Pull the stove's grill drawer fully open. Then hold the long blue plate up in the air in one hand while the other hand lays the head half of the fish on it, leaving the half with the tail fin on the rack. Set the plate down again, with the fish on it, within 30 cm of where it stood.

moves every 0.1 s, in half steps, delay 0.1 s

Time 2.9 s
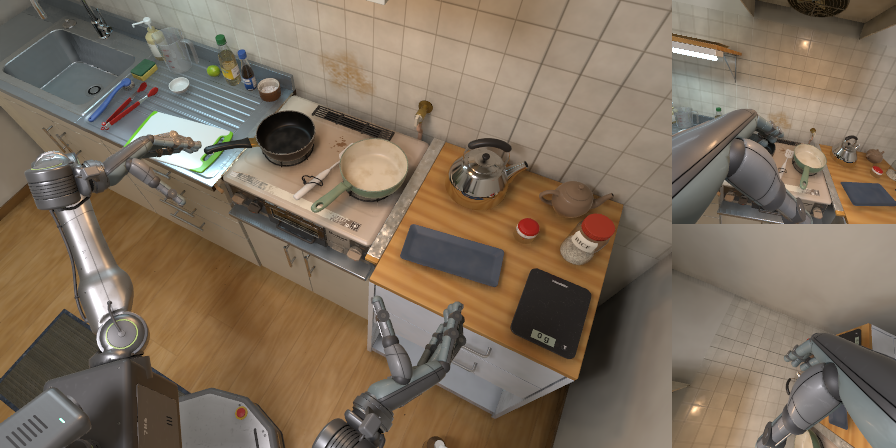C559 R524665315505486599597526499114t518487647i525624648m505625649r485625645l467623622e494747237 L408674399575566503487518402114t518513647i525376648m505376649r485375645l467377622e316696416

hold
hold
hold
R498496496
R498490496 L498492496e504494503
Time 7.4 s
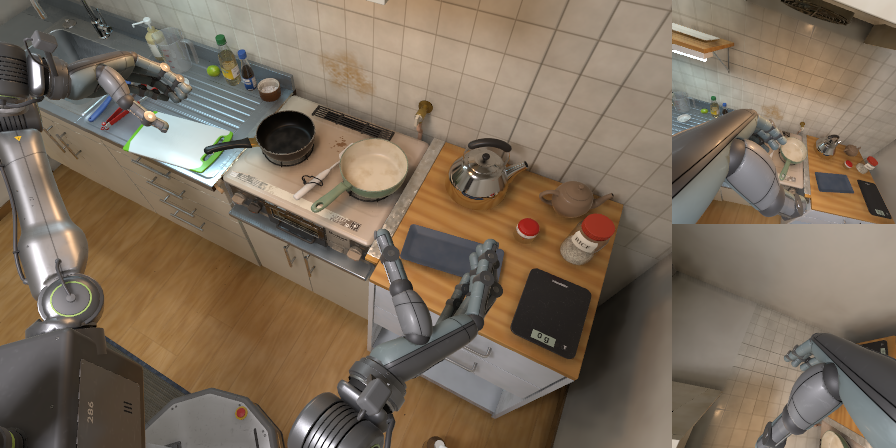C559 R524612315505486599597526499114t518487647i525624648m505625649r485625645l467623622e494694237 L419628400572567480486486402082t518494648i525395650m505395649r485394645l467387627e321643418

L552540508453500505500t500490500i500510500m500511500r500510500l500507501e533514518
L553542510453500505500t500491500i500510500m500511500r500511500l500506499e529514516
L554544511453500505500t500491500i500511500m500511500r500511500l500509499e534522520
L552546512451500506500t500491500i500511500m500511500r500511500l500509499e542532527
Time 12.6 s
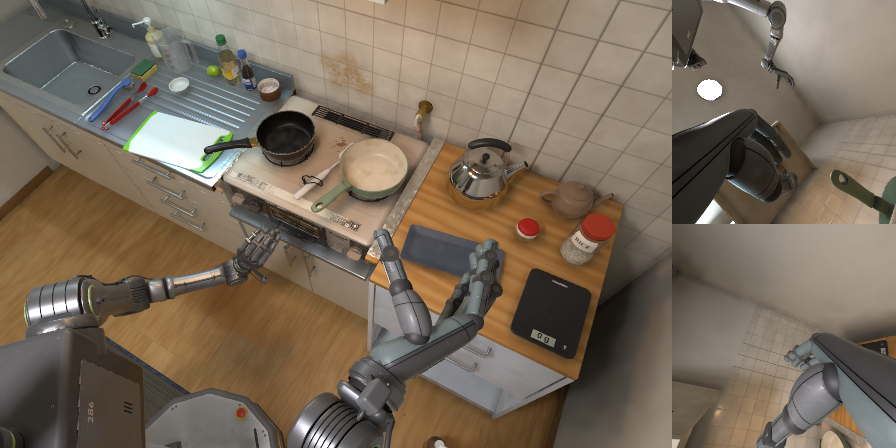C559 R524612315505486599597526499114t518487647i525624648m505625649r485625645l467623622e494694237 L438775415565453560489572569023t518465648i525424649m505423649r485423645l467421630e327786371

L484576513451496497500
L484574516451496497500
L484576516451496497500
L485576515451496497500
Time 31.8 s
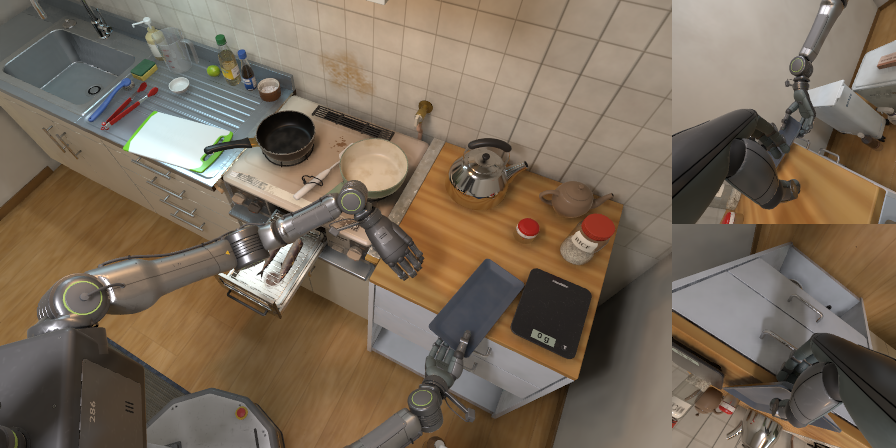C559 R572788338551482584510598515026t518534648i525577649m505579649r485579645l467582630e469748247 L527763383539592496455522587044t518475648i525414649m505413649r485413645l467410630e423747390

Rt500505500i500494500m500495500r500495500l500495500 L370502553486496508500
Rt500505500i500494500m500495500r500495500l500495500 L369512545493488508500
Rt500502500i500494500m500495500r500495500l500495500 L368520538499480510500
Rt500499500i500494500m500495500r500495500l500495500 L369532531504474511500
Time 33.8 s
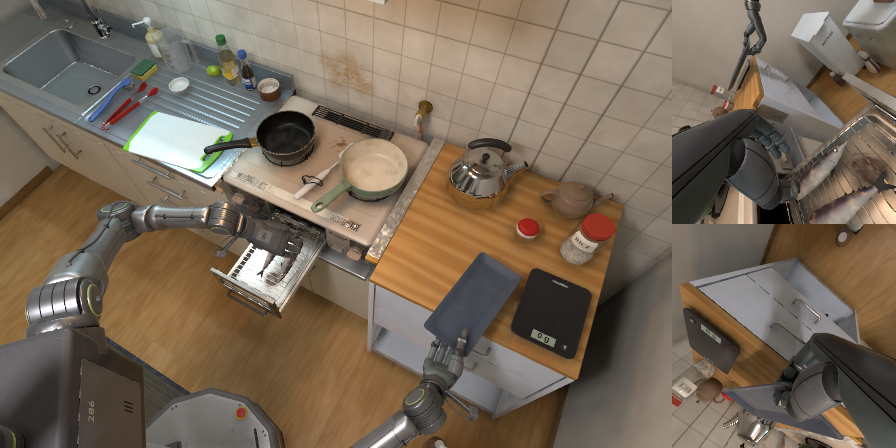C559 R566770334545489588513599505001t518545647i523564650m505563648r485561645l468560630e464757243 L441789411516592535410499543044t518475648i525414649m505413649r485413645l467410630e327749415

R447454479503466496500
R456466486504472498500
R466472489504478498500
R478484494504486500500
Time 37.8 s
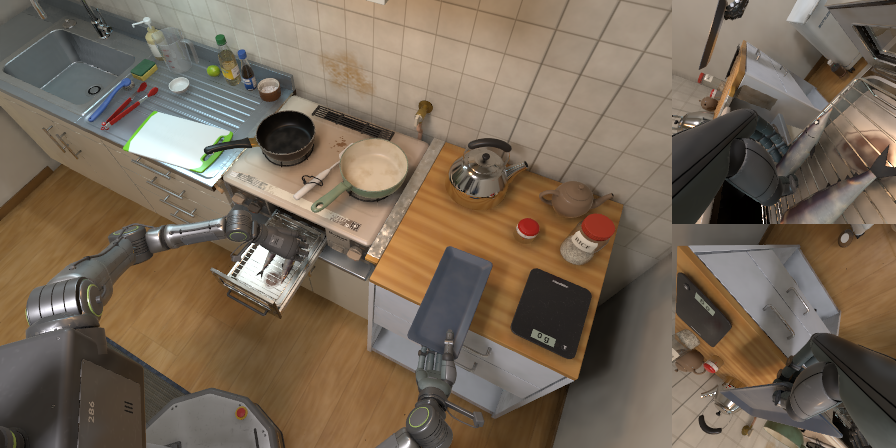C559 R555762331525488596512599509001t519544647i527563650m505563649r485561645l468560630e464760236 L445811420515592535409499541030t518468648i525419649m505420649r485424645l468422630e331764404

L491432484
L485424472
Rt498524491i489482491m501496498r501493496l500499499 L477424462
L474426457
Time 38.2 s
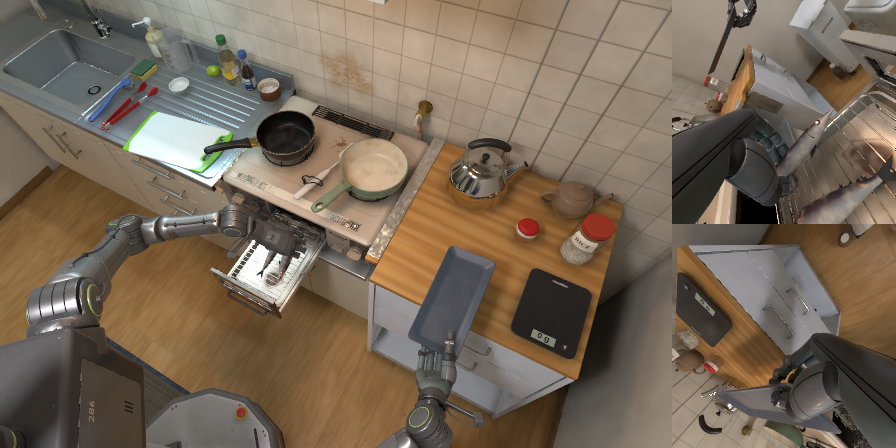C559 R555762331525488596512599509001t521543647i534561649m505562649r485561645l468560630e464760236 L444800417515592536409499541030t518468648i525419649m505421649r485425645l468422630e330758409

L477434458
Ri490481490l501499500 L481448465
L487464477
hold
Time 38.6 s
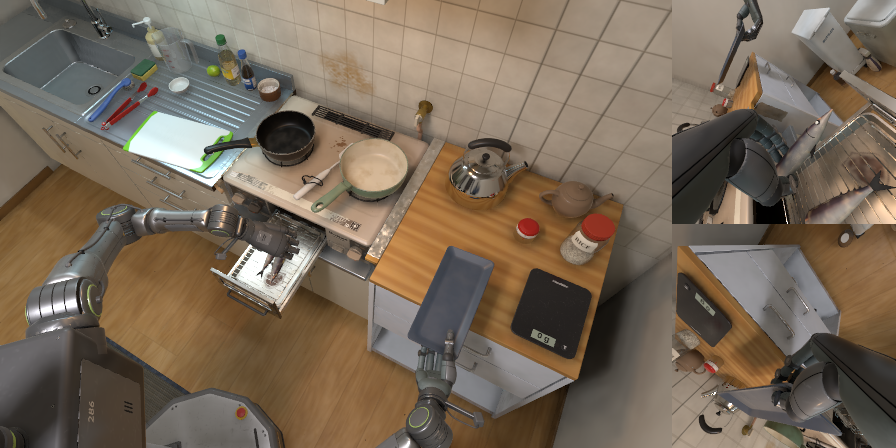C559 R555762331525488596512599509001t518544647i527562649m505562649r485560644l468559630e464760236 L440790411515592536409499541030t518468648i525419649m505421649r485425645l468422630e327751413

Rt503522492i499481492r501495498l499500500 L496490493
hold
Rt505522492i503482493 L498496496
hold
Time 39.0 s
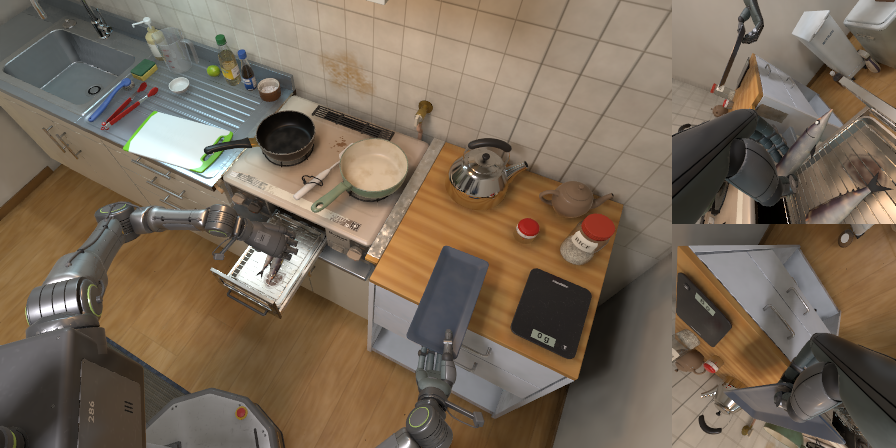C559 R555762331525488596512599509001t516544647i520563649m505562649r485559643l468559630e464760236 L440789410515592536409499541030t518468648i525419649m505421649r485425645l468422630e326749414

L498494496
Rt503522492i499480491m500495497 L493484492
L491466484t499490498i500507498
L495442471
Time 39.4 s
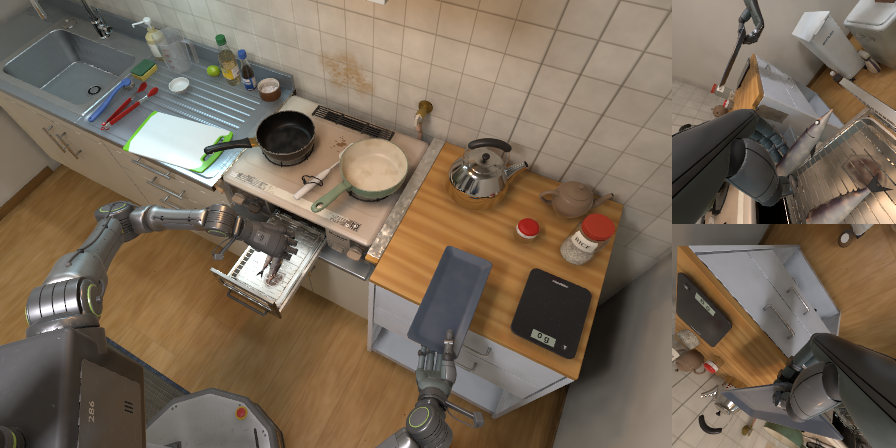C559 R555762331525488596512599509001t518544647i526562650m505562648r485559644l468559630e464760236 L439788409515592536409499541030t518468648i525419649m505421649r485425645l468422630e326748415

L509422458
L546422454
L582432457499502498500
L609444461499504498500
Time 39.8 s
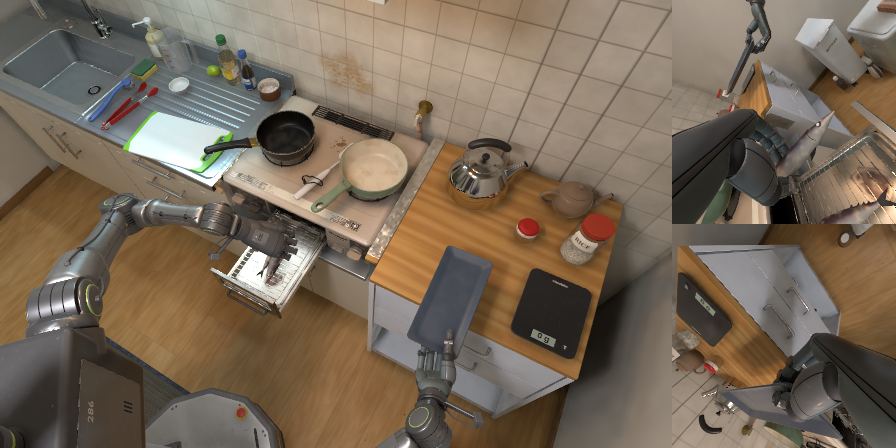C559 R555762331525488596512599509001t519543647i527562650m505562648r485559644l468559630e464760236 L443776403515592536409499541030t517468648i525420649m505421649r485425645l468422630e331744418

L620448461499504498500
L622450460499504498500
L622450460499504498500
L620450461501504497500t502489497i500505499m500503499
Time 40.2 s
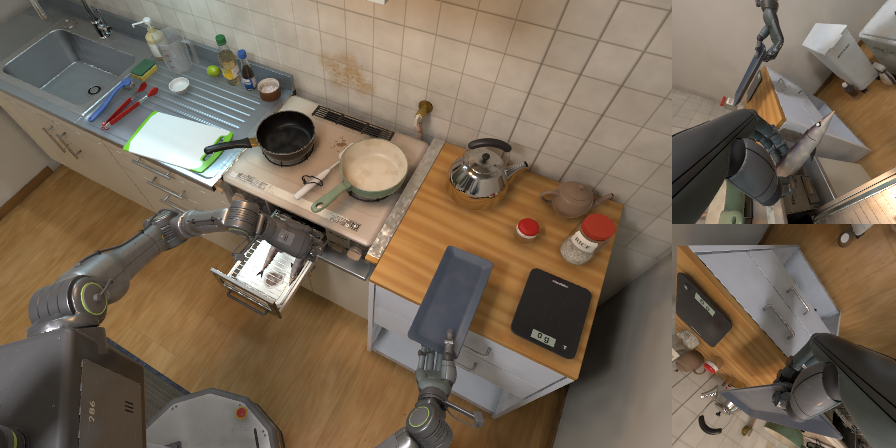C559 R555762331525488596512599509001t519543647i527562650m505562648r485559644l468559630e464760236 L464768397517592534410500543030t517468648i525420649m505421649r485425645l468422630e358757412

L622450460500504496500
Ri496480490m500496498 L622450460
L623450462498504496500
L621450463
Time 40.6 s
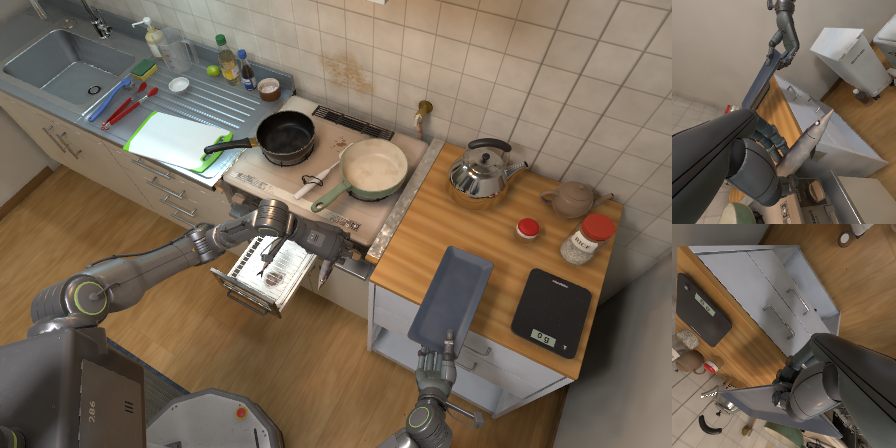C559 R555762331525488596512599509001t520543647i529561649m505562648r485560644l468559630e464760236 L485760391519592533411502545030t518468648i525420649m505421649r485425645l468422630e386762401

Rt499523491i493479490 L621450463500504496500
L620450461500504496500
L620452461
L621452463500504496500
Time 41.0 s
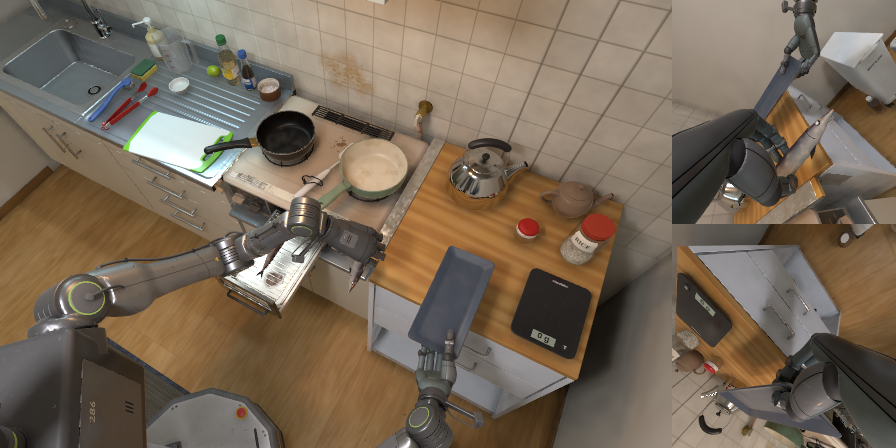C559 R555762331525488596512599509001t520543647i528562649m505562648r485560644l468559630e464760236 L506753385520593532412503547030t518468648i525420649m505421649r485425645l468422630e410759390

L621452463
L622450465500504496500
L621450463
L619450464500504496500
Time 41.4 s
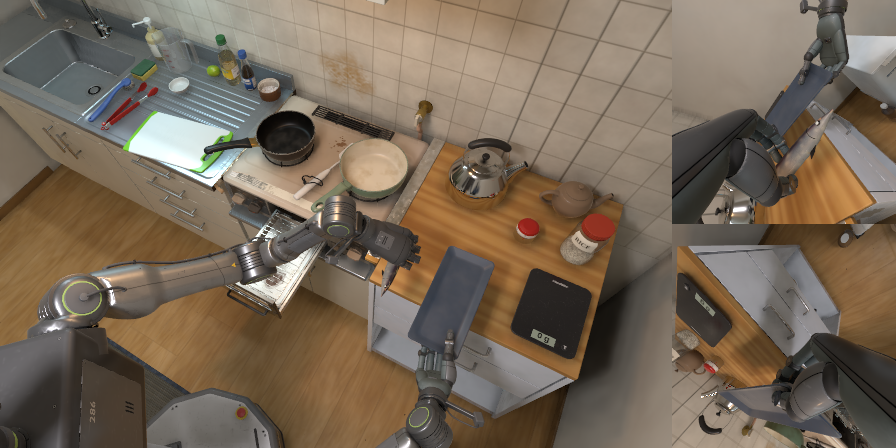C559 R555762331525488596512599509001t520543647i528562649m505562648r485560644l468559630e464760236 L528745379522593531413504549030t518468648i525420649m505421649r485425645l468422630e429749380

L619452464
L622456465499504494500
L619466464
L606498465499502494500
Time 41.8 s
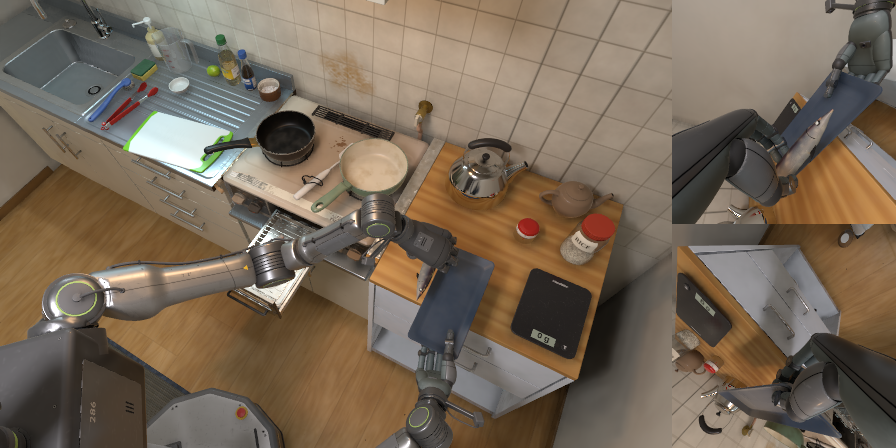C559 R555762331525488596512599509001t520543647i528562649m505562648r485560644l468559630e464760236 L549738372523593529414505551030t518468648i525420649m505421649r485425645l468422630e444735371

L588532465499502494500
L562548472500502496500
L542546481500502496500
Rr502494497 L520528491
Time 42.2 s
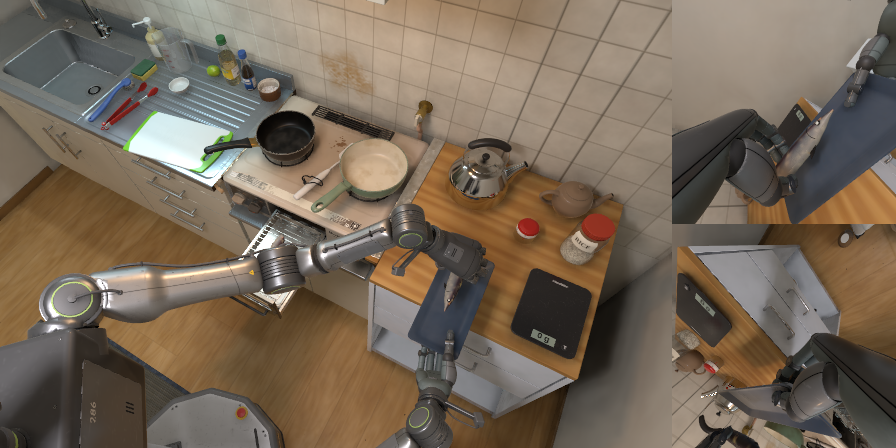C559 R555762331525488596512599509001t520543647i528562649m505562648r485560644l468559630e464760236 L564742366525593528415506552030t518468648i525420649m505421649r485425645l468422630e452725362

hold
L498502501t500490498i500507498
Rr500495498
hold
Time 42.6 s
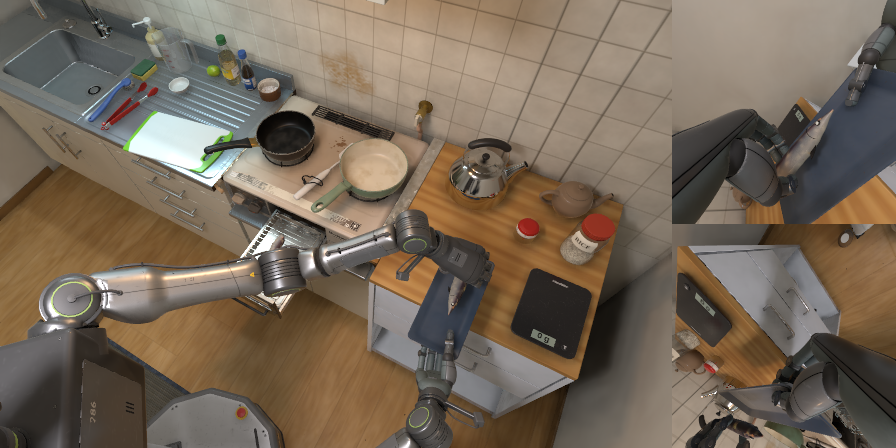C559 R555762331525488596512599509001t520543647i528562649m505562648r486560644l468559630e464760236 L566745366526592528415508553030t517468648i525420649m505421649r485425645l468422630e453725360

hold
Rt499522492r501494497 L498508496500502500500
L500520496500506500500
L499534494500508500500
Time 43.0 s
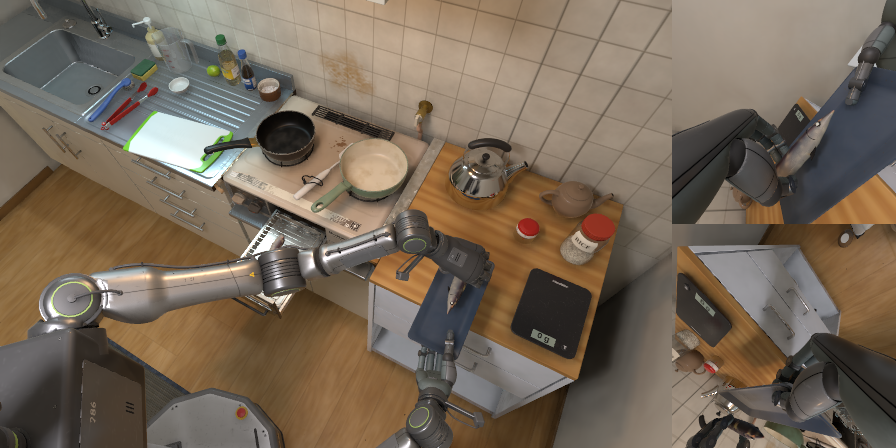C559 R555762331525488596512599509001t519543647i528562649m505562648r485560644l468559630e464760236 L566746366526592528416508553030t517468648i525420649m505421649r485425645l468422630e453725360

L499540494500508500500
L499538494
L498532496
L498524496500502500500
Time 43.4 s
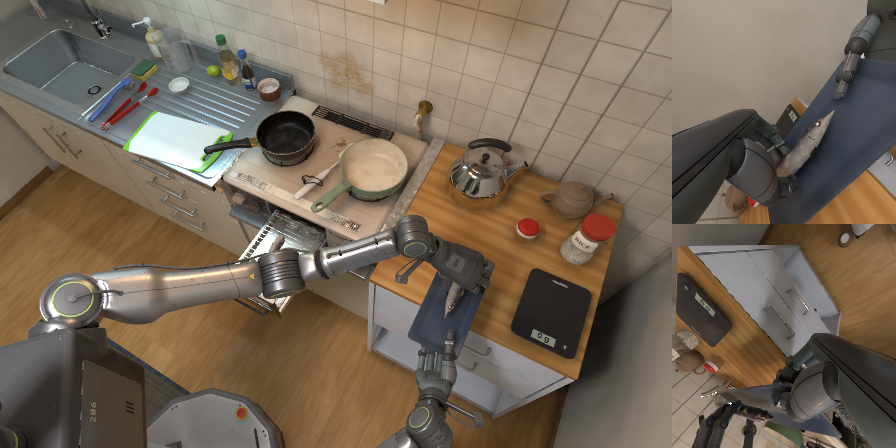C559 R555762331525488596512599509001t519543647i528562649m505562648r485560644l468559630e464760236 L567753365527592527418507556030t517468648i525420649m505421649r485425645l468422630e452727360

L496518497t501492498i500504499m500502499
L496512497t500497500i500501500m500501500
Lt500501500i500499500m500499500
Lr500499500l500499500
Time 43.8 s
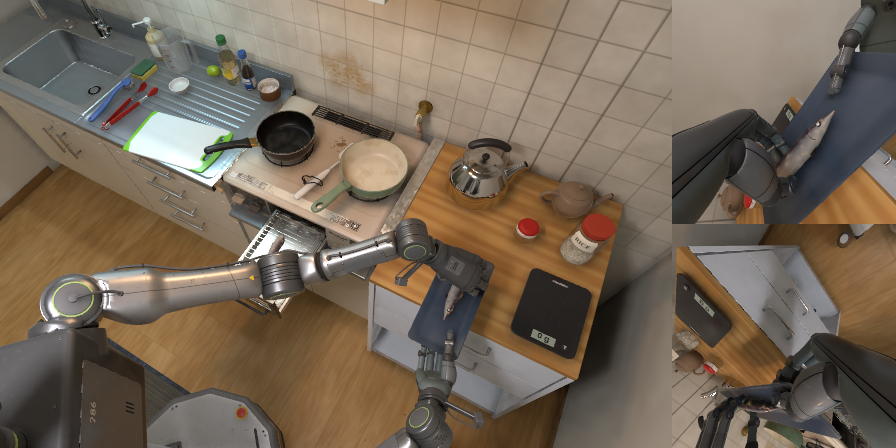C559 R555763331525488596512599509001t519543647i528562650m505562648r485560644l468559630e464760236 L567756365527592527418508557032t517469648i525420649m505420649r485425645l468422630e451728360

Li500499500m500499500r500498500l500498500
Lt500501500i500499500m500499500r500498500
Lt500503500i500497500m500497500r500496500l500496500
Lt501506500i500493500m500495500r500493500l500493500
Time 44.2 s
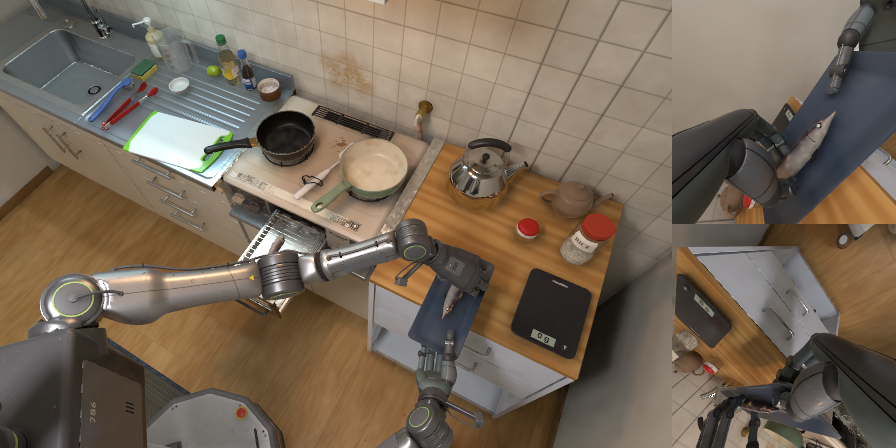C559 R555763331525489596512599508001t519543647i528562650m505562648r485560644l468559630e464760236 L567757365527592527418508557034t517471648i525419649m505419649r485423645l468420630e451728360

Lt501506500i500492501m500495500r500491500l500491500
Li500492501r500493500l500493500
Lt501503500
hold
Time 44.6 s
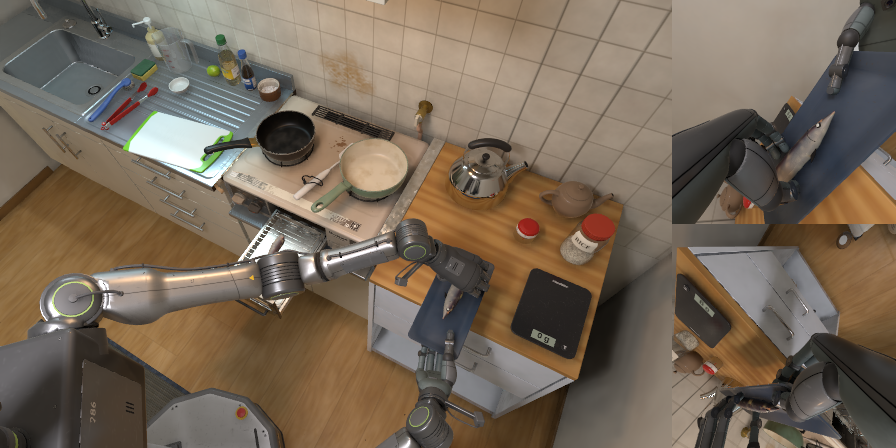C559 R555762331525489596512599508001t519544647i528562650m505562648r485560644l468559630e464760236 L567757365527592527418508557047t517476648i525411649m505413649r485413645l468411630e451728360

Lt502501500
Lt501500500i500499500
Lt501498500i500501500
Rt498522492m500497499 Lt501493500i500504500m500501500
Lt501489498i500506499m500502499
L496490497t501488498i500507499m500503499
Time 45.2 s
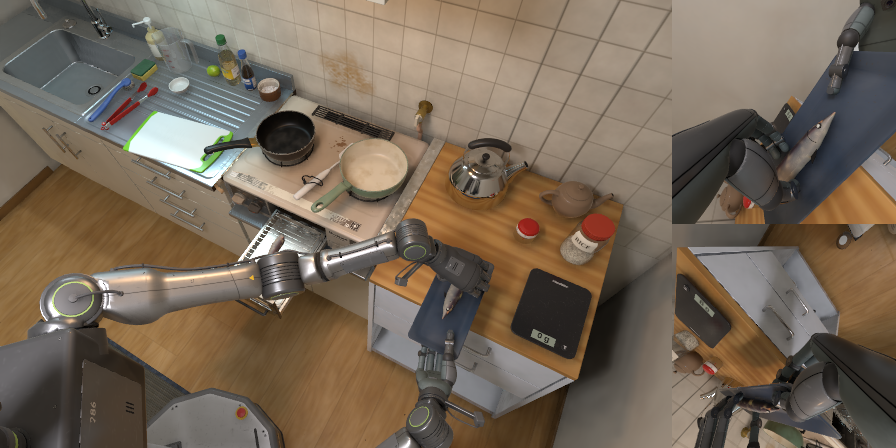C559 R555762331525489596512599508001t519544647i528562650m505562648r485560644l468559630e464760236 L567757365527592527418508557040t518471647i525413649m505414649r485413645l468410630e451728360

L496476497t500494499m500502500
L493452499t499508502i500499501m500498501
R496496497 L488426500t499511502i500498501
R497502499 L469420501t499511501i500495500m500496500r500498500l500498500
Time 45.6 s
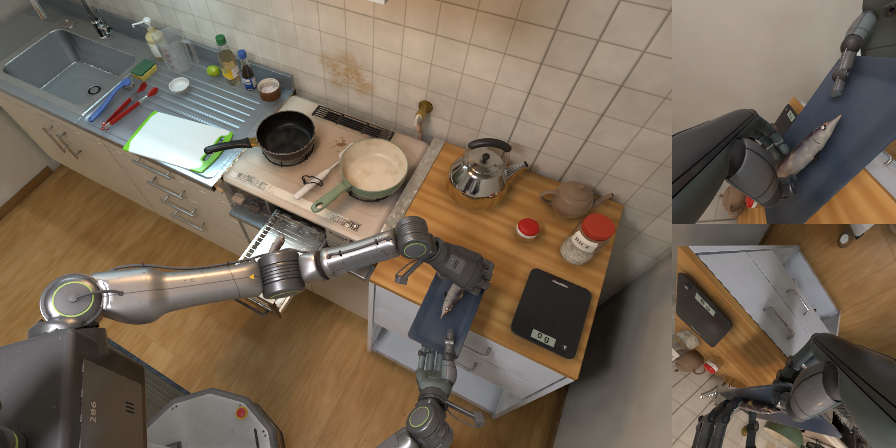C559 R555762331525488596512599509001t519543647i528562650m505562648r485560644l468559630e464760236 L567752365527592527418507557039t518471648i525415649m505415649r485413645l468410630e452727360

R498506505504504500500 L440434503t500508500i500494500m500494500r500494500l500494500
R501516513504506500500 L414456509t500507500i500493500m500492500r500492500l500492500
R503528526505510502500 L395472512i500495500
R505542534505514502500 L382480514
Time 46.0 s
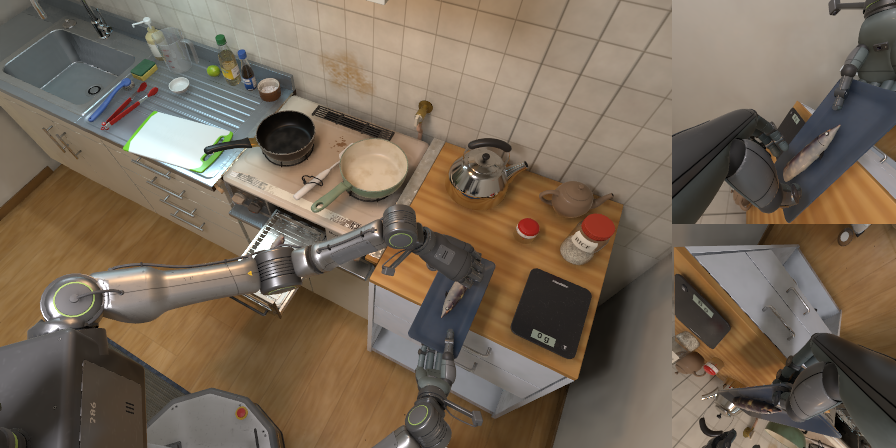C559 R556764332527488596512599509001t519543647i528562650m505562648r485560644l468559630e464760237 L557742366528592527418508557057t517482648i525407649m504407649r485406645l468403630e449730364

R510556543505516502500 L381486513
R512566546505516502500 L389488511
R518570545505512502500 L413490507
R518568538 L438494504
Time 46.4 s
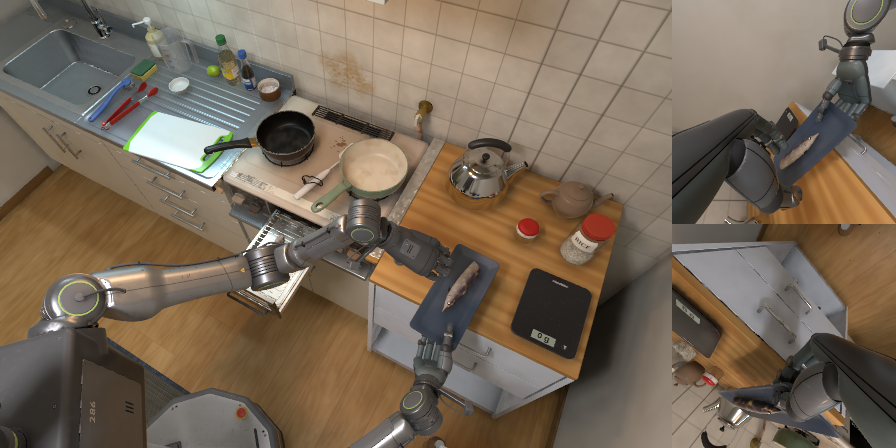C559 R559775340535486593512599510001t519543647i528562650m505562648r485560644l468559630e462759243 L538739369528592527418508557060t517483648i525406649m504405649r485405645l468402630e439742372

R515560528 L466496500
R511550517 L483498498
R506538506
R502524499
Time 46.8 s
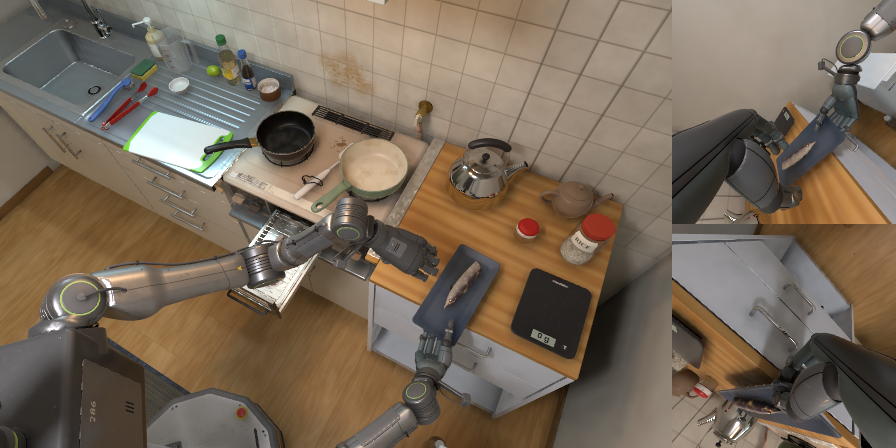C559 R562786345537486592511599511001t519543647i528562650m505562648r485560644l468559630e466751248 L532739370527592527418508557060t517483648i525406649m504405649r485405645l468402630e435745375

R497512495t497522492m501496498
hold
hold
L499496498
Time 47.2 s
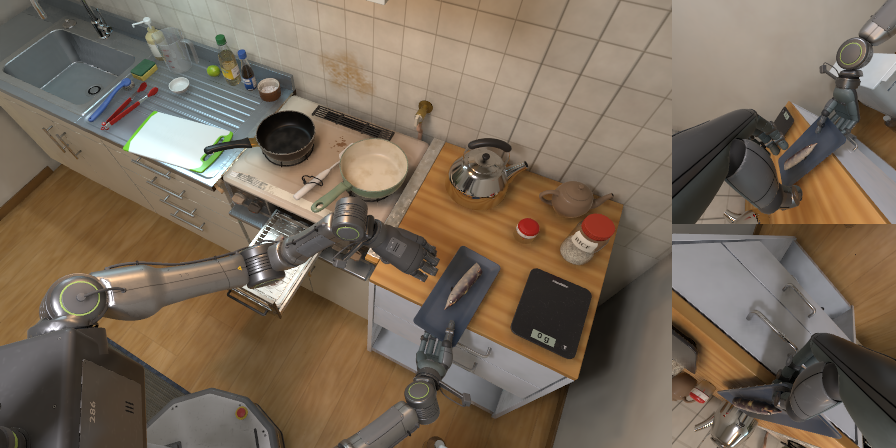C559 R563789345537486592511599511001t519543647i527562649m506562648r485559644l468559630e468747250 L532739370527592527418508557060t517483648i525406649m504405649r485405645l468402630e435745375

hold
Rt498523491m500498499
hold
hold
L500496496
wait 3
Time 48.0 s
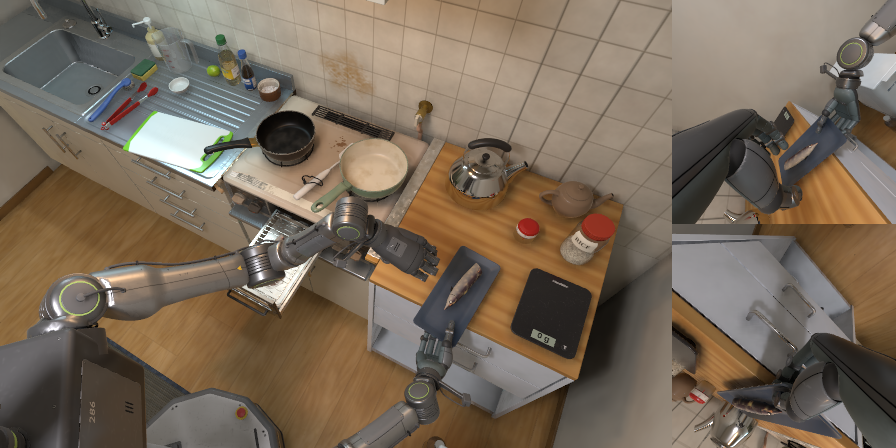C559 R563789345537486592511599511001t519543647i527561649m506562648r485559644l468559630e468747250 L532739370527592527418508557060t517483648i525406649m504405649r485405645l468402630e436745375

Rt498522492i496480490r501495498
R493496495500500500500t499511496i497490496m500499499r501498499
Rt501500500i501500500m500501500r500500499
R489496497500500500500t501500500i503501500r500501500l500501500
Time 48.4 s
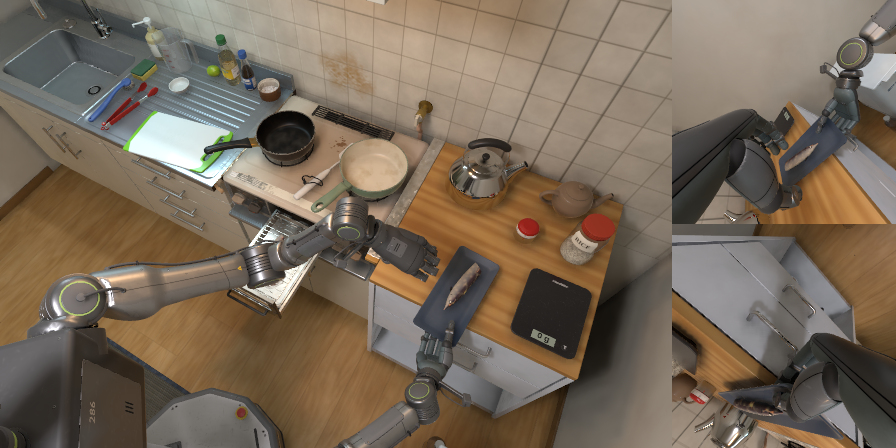C559 R563789345537486592511599510002t518542647i525562649m506562648r486559644l468559630e469746250 L532739369527592527418508557060t517483648i525406649m504405649r485405645l468402630e436744375

Rt501500500m500501500
Ri501501500m500501500r500501500l500502500
Rt500500499i501501500m500502500r500502500l500502500
R493496495t499496499i501506499m500506500r500506500l499506500
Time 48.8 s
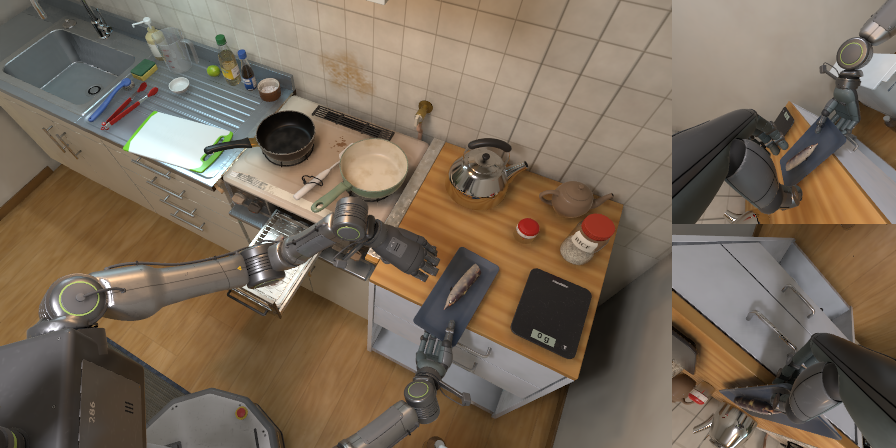C559 R563789345537487592511599510006t520539648i528564650m506563648r485561643l468561630e468747250 L532739369527592527418508557060t517483648i525406649m504405649r485405645l468402630e436744375

Rt498492500i499515501m500511501r500512501l499512501
Rt498488500i499514500m499513501r500517501l499516500
Ri498510500m499510501l500516500
Rt500497500i498503499
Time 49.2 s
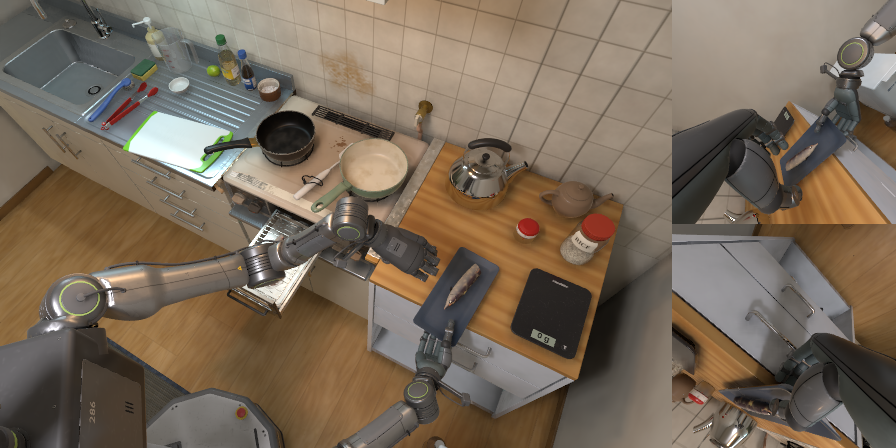C559 R562789345537487592511599510029t518530647i527577650m505576649r485576644l467575630e468747250 L532739369527592527418508557060t517483648i525406649m504405649r485405645l468402630e436745375

Rt500502501
R489494488t500504501m500501500
R480494477501500502500
R469496460499500503500
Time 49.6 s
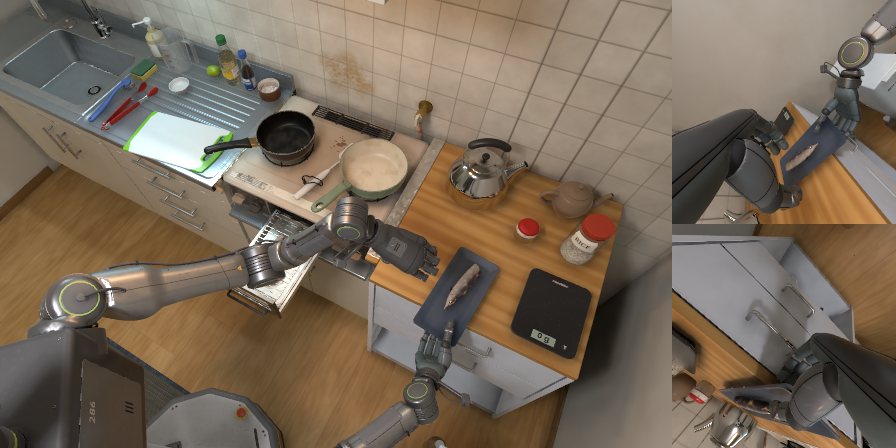C559 R562789345537486592511599510031t518530648i525579649m505579649r485580644l467582630e468748249 L532739370527592527418508557060t517483648i525406649m504405649r485405645l468402630e436744375

R460494449500502504500
R454494441500502504500
R446484443501502506500
R443472449501502506500
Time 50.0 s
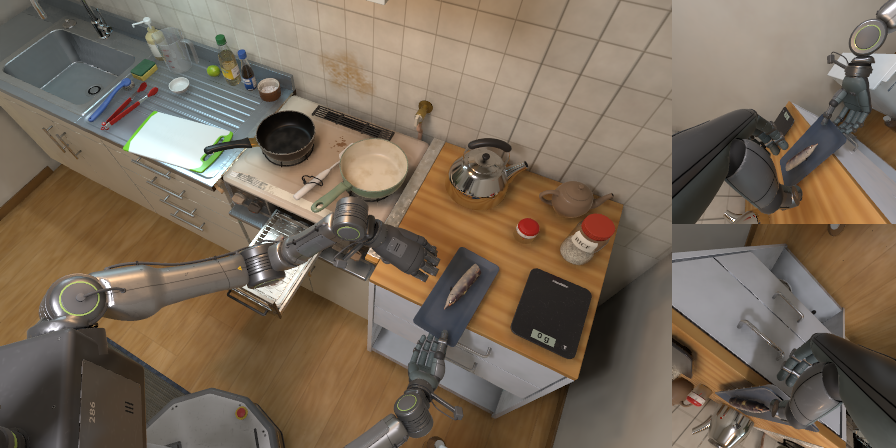C559 R556788337539488592508599509031t518531648i525579649m505580649r485580644l467582630e459761243 L532739369527592527418508557060t517483648i525406649m504405649r485405645l468402630e436744375

R441454467
R448444488502500504500
R474450519
R504466544501500502500
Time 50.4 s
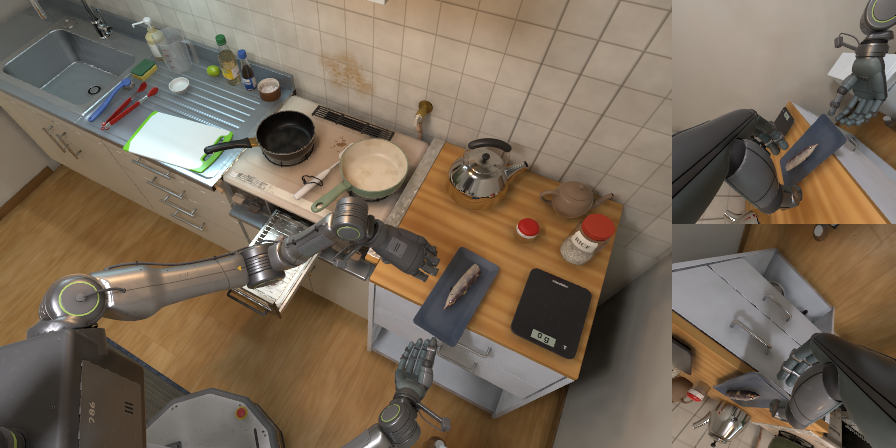C559 R547782332540490591505599509030t518531648i525579649m505580649r485580644l467582630e449771240 L532739369527592527418508557060t517483648i525406649m504405649r485405645l468402630e436744375

R528482560
R539492563
R542494564
R543494561
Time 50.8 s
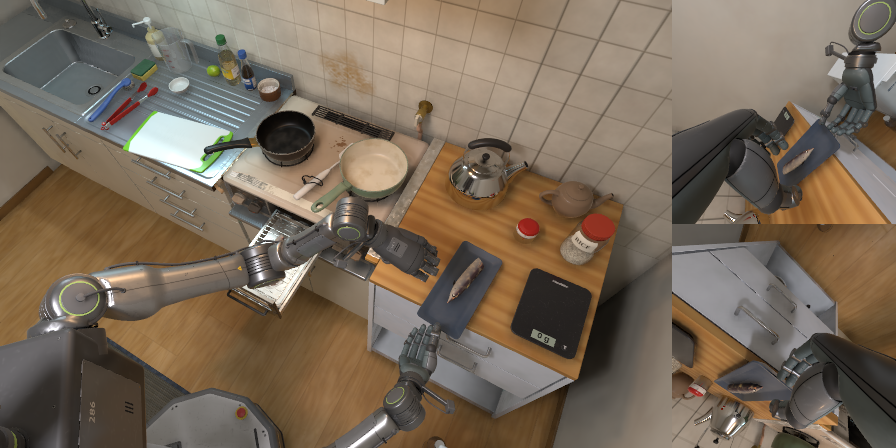C559 R552779341540490591504599510031t518531648i525581649m505580649r485580644l467582630e454765245 L532739369527592527418507557060t517483648i525406649m504405649r485405645l468402630e436744375

R536494553
R527494540t500499500i499500500m500502500r500502500l500502500
R506496511t500496500i500504500m500505500r500506500l500505500
R487494480t500492500i500508500m500508500r500509500l500508500
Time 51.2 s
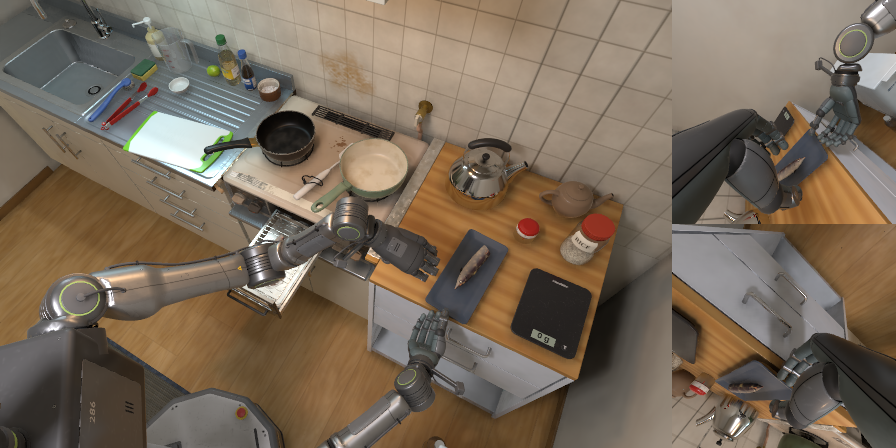C559 R558779350540489591505599510032t518531648i525581649m505581649r485581644l467584630e463752251 L532739370527592527418508557060t517483648i525406649m504405649r485405645l468402630e436745375

R471490447t500490500i500512500m500510500r500510500l500510500
R464484426t500489500i500510500m500510500r500510500l500509500
R463474408l500507500
R466466397
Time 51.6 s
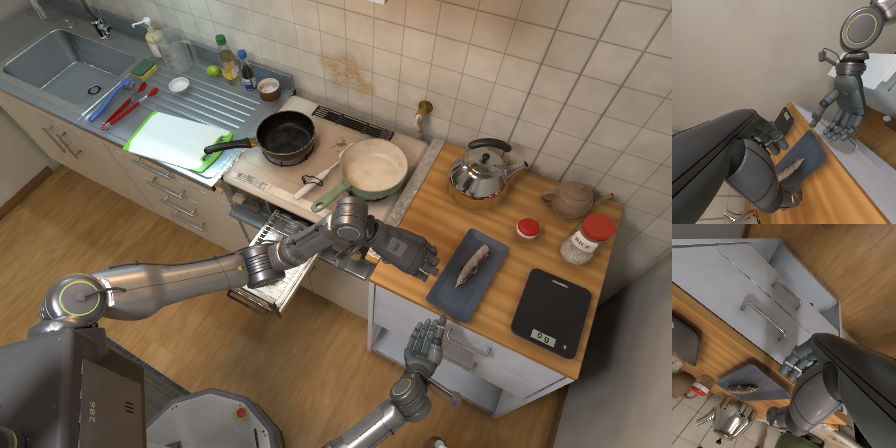C559 R553777340540490591504600509058t518518648i525594649m505594649r485594645l467596630e456763245 L532739369527592527418508557060t517483648i525406649m504405649r485405645l468402630e436744375

R471464402
R478468419
R484478445
R493486470
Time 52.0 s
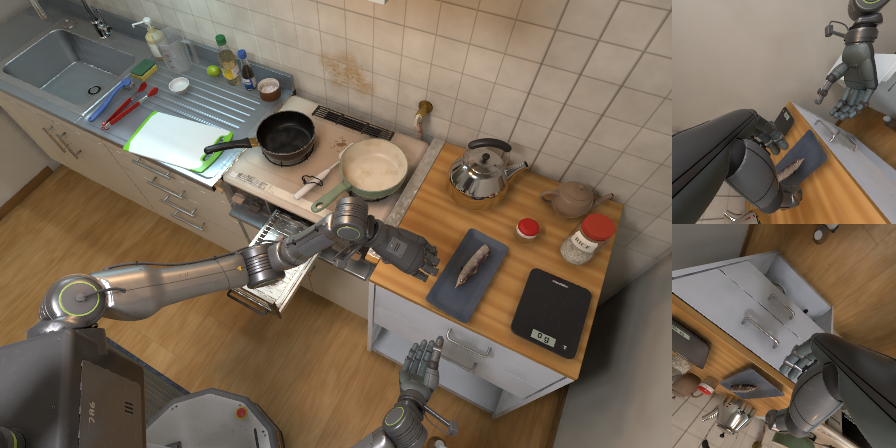C559 R549772327540490591504600509060t518517648i525595649m505594649r485595645l467598630e452770238 L532739369527592527418508557060t517483648i525406649m504405649r485405645l468402630e436744375

R495494487
hold
hold
hold
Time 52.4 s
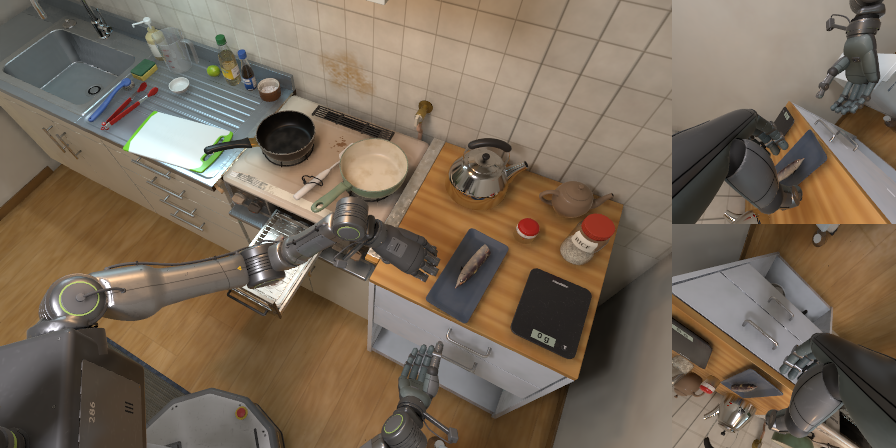C559 R548771325540490591504599509060t518517648i525595649m505594649r485595645l467598630e452771236 L532739369527592527418508557060t517483648i525406649m504405649r485405645l468402630e436744375

hold
hold
hold
hold
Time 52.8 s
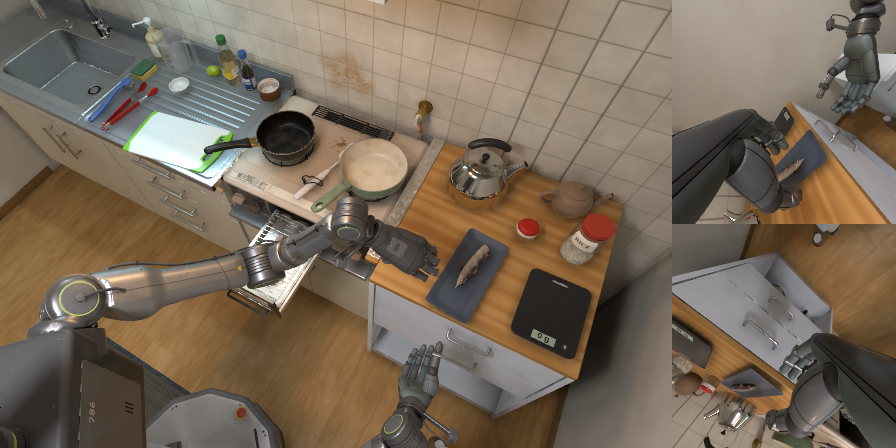C559 R548771325540490591504599509060t518517648i525595649m505594649r485595645l467598630e452771236 L532739369527592527418508557060t517483648i525406649m504405649r485405645l468402630e436744375

hold
hold
hold
hold
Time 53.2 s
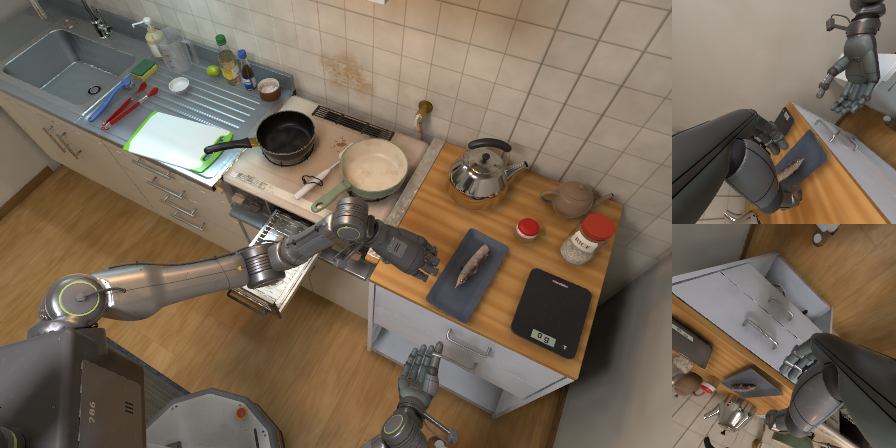C559 R548771325540490591504599509060t518517648i525595649m505594649r485595645l467598630e452771236 L532739369527592527418508557060t517483648i525406649m504405649r485405645l468402630e436744375

done
